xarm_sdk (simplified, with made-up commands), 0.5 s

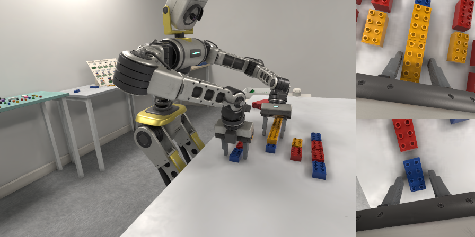R 333 -226 21, 1 26 -97, 100 -5 0, 54. L 433 -16 20, -3 -54 -84, -100 5 0, 54. Base. Camera 476 -887 373, -45 84 -31, 89 45 -7
right.set_servo_cartesian([333.4, -225.7, 20.8, -179.9, -15.0, 87.1])
right.set_gripper_position(415)
left.set_servo_cartesian([433.3, -16.2, 19.9, 179.8, -32.5, -93.0])
left.set_gripper_position(418)
base.move(0.0, 0.0, 0.0)

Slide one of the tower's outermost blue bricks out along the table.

right.set_servo_cartesian([369.8, -178.8, 66.4, -180.0, -21.0, 86.5])
left.set_servo_cartesian([429.9, -63.5, 22.3, 180.2, -25.0, -93.3])
